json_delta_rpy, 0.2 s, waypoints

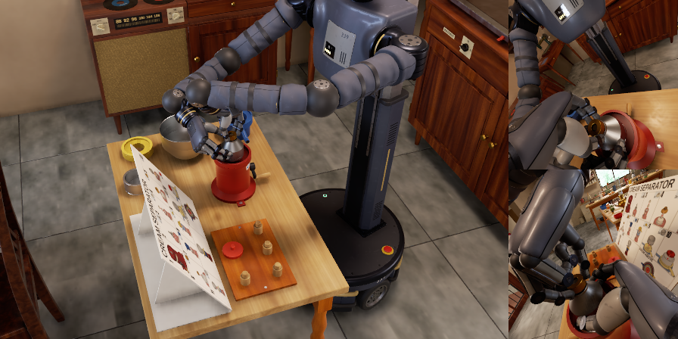R 538 15 164, -66 56 -50, 64 76 0, 60, tips 16 8 124, 24 84 125, 7 82 125, -10 43 56, -22 42 51. L 530 20 212, -1 -1 -100, 95 31 -1, 23, tips 16 -28 124, 24 -66 125, 6 -65 125, -10 -42 56, -22 -42 51. Base. Camera 1229 1145 1228, -43 -62 -66, -82 57 0

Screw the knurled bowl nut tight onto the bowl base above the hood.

{"right": {"position": {"x": -0.7, "y": 0.1, "z": -3.9}, "rotation": {"roll": -0.2, "pitch": 0.1, "yaw": 0.0}, "grip": 0.47, "thumb": {"thumb_x": -0.8, "thumb_y": 36.9, "thumb_z": -7.0}, "index": {"index_x": -2.0, "index_y": -18.9, "index_z": -2.1}, "middle": {"middle_x": -0.7, "middle_y": -15.9, "middle_z": -3.1}, "ring": {"ring_x": -0.3, "ring_y": -0.3, "ring_z": 0.2}, "little": {"little_x": 0.3, "little_y": 0.0, "little_z": -0.1}}, "left": {"position": {"x": -0.5, "y": 0.0, "z": 0.5}, "rotation": {"roll": 0.7, "pitch": 0.0, "yaw": -7.6}, "grip": 0.08, "thumb": {"thumb_x": -0.8, "thumb_y": -8.5, "thumb_z": -2.0}, "index": {"index_x": -0.7, "index_y": 4.6, "index_z": -1.1}, "middle": {"middle_x": 0.2, "middle_y": 3.0, "middle_z": -1.5}, "ring": {"ring_x": -0.2, "ring_y": -0.2, "ring_z": -0.1}, "little": {"little_x": 0.8, "little_y": 0.8, "little_z": 0.4}}, "base": {"forward": -0.2, "left": 0.0, "turn_left": 0.0}}
